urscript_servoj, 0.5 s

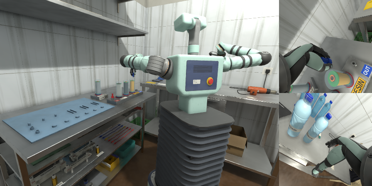R joints 110 139 -81 135 -140 118 -145, 270 -507 313, 0 0 -100, 50 -87 1, 81, tips 13 -10 103, 18 89 104, 3 90 105. L joints 90 46 -67 71 85 -94 93, 669 185 206, 0 0 -100, -95 -33 0, 16, tips 13 -25 104, 20 -52 105, 6 -53 105. Torso joints 254. Base. Camera -661 590 393, 91 -33 -26, -33 -94 3
servoj([1.9145, 2.4268, -1.4056, 2.3645, -2.4450, 2.0647, -2.5304]) # right
rq_move(0) # right
set_thumb([0.013, -0.010, 0.103]) # right
set_index([0.018, 0.089, 0.104]) # right
set_middle([0.003, 0.090, 0.105]) # right
servoj([1.5652, 0.7959, -1.1719, 1.2450, 1.4923, -1.6358, 1.6301]) # left
rq_move(206) # left
set_thumb([0.013, -0.025, 0.104]) # left
set_index([0.020, -0.052, 0.105]) # left
set_middle([0.006, -0.053, 0.105]) # left
set_torso([0.254])
set_base([0.000, 0.000, 0.0000])

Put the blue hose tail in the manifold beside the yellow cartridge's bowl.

servoj([1.9151, 2.4269, -1.4082, 2.3639, -2.4445, 2.0627, -2.5296]) # right
servoj([1.5151, 0.6333, -1.2466, 1.0993, 1.3569, -1.4884, 1.6401]) # left
rq_move(252) # left
set_thumb([0.015, -0.042, 0.099]) # left
set_index([0.019, -0.044, 0.102]) # left
set_middle([0.005, -0.046, 0.102]) # left
set_base([0.000, 0.000, -0.0005])
